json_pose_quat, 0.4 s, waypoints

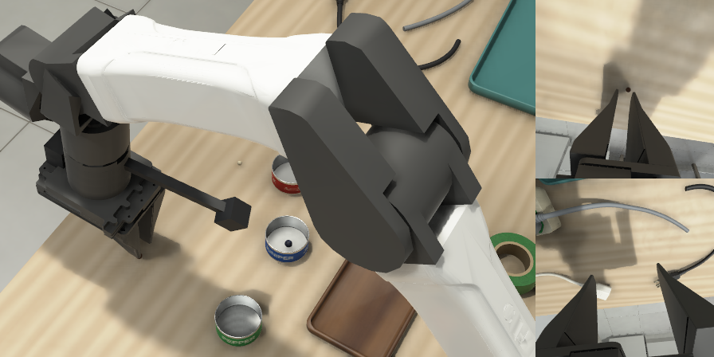R 394 -294 122, 3 2 -100, -7 100 2, 75. L 491 270 25, 15 0 -99, -1 100 0, 17. Camera 178 572 691, 29 -52 -80, -87 -49 1
{"right": {"position": [0.394, -0.294, 0.122], "rotation": [0.014, -0.034, 0.999, 0.011], "gripper": 0.075}, "left": {"position": [0.491, 0.270, 0.025], "rotation": [0.074, -0.006, 0.997, -0.002], "gripper": 0.017}}

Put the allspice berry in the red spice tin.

{"left": {"position": [0.492, 0.276, 0.013], "rotation": [0.073, -0.007, 0.997, -0.001]}}
